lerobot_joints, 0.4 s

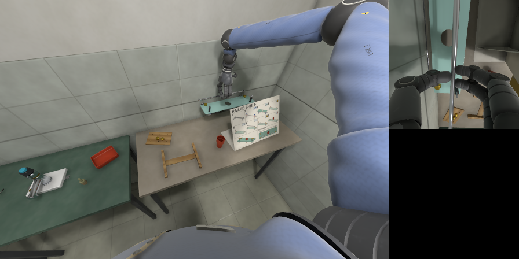R joints 110 33 -124 77 -71 22 -58, 916 -325 253, -1 1 -100, -98 -20 1, 5, tips 0 -16 158, 15 11 161, -15 11 160. Torso joints 790. Base. Camera 138 -17 784, 67 -9 -74, -14 -99 0
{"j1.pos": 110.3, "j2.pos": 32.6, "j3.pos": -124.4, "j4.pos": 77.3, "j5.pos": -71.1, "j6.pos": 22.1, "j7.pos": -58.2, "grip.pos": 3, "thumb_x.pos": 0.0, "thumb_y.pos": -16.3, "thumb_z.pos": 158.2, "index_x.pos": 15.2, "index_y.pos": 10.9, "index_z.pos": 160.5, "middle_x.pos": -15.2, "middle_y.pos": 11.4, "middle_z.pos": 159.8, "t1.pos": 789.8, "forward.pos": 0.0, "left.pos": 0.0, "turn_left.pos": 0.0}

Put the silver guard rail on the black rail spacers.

{"j1.pos": 110.7, "j2.pos": 35.4, "j3.pos": -127.8, "j4.pos": 74.8, "j5.pos": -69.7, "j6.pos": 22.6, "j7.pos": -63.9, "grip.pos": 0, "thumb_x.pos": 0.0, "thumb_y.pos": -9.9, "thumb_z.pos": 154.3, "index_x.pos": 15.2, "index_y.pos": 4.5, "index_z.pos": 157.2, "middle_x.pos": -15.2, "middle_y.pos": 5.6, "middle_z.pos": 156.8, "t1.pos": 789.6, "forward.pos": 0.0, "left.pos": 0.0, "turn_left.pos": 0.0}
